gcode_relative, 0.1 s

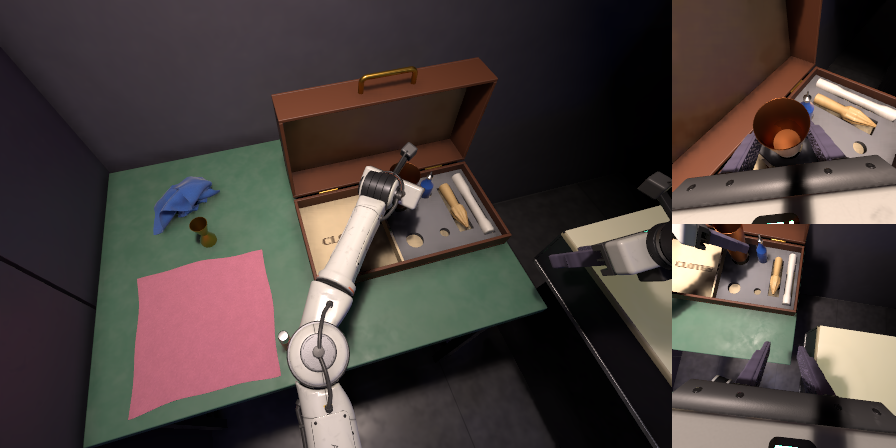R 518 -158 1021, 36 9 -93, 24 -97 0, 50. L 787 100 906, 61 -36 -71, -52 -85 -1, 71. Base. Camera 253 280 1584, 53 -1 -85, -3 -100 -1

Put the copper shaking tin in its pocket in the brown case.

T2 G91 G1 X0.4 Y0.1 Z-1.5 A0.3 B0.6 C0.0 S60.9
